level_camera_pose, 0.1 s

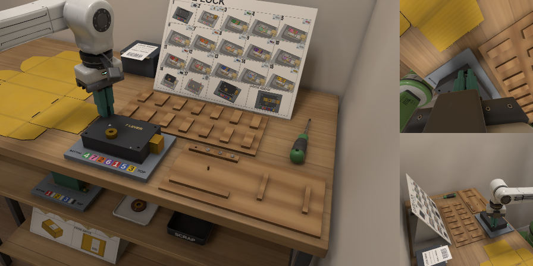R -211 448 683, 1 100 0, 69 -1 72, 7. Base. Camera 1368, 2 60 80, 100 -4 0
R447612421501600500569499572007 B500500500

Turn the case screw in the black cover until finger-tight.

R447612421500600500596500529000
